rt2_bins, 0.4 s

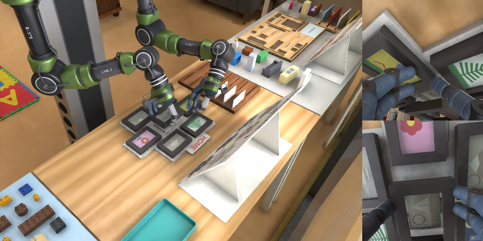R 408 -25 61, -1 0 -100, -100 5 1, 69, tips 0 -42 144, 12 44 146, -12 44 146. L 454 110 47, -34 -36 -87, 74 -68 -1, 19, tips 0 19 146, 12 -18 147, -12 -17 146. Base. Camera 924 -625 839, -41 57 -71, 79 61 4

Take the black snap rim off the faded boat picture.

0 128 119 130 128 128 124 145 128 128 128 128 128 128 128 128 128 128 129 136 128 128 128 216 128 128 128 128 128 128 128 128 128 128 128 128
